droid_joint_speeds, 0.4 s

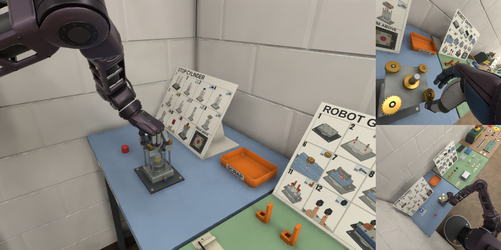R joints 118 31 -141 120 63 -72 137, 477 -176 994, 0 0 -100, 73 -68 0, 36, tips 14 11 105, 20 60 105, 5 60 105, -8 34 55, -18 33 51. Torso joints 723. Base. Camera 278 -691 1328, 47 77 -44, 85 -52 -1

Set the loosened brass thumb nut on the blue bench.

[-0.02, -0.17, 0.05, 0.00, 0.08, -0.03, 0.12, 0.65, 0.000, 0.001, -0.001, 0.000, 0.000, 0.000, 0.000, 0.000, 0.000, 0.000, 0.000, 0.000, 0.000, 0.000, 0.000, 0.001, 0.000, -0.001, -0.002]
